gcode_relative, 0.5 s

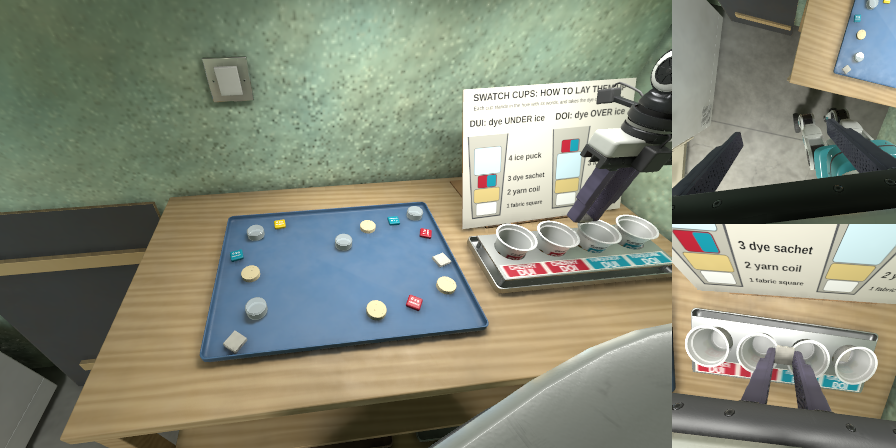R 307 -672 106, 0 0 -100, -38 -93 0, 27. L 341 279 426, 0 0 -100, 0 -100 0, 128. Base. Head -28 43. Camera 143 -39 491, 65 -34 -68, -47 -88 0

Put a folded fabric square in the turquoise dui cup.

T1 G91 G1 X-25.1 Y-29.6 Z-10.2 A0.0 B0.0 C0.6 S23.2
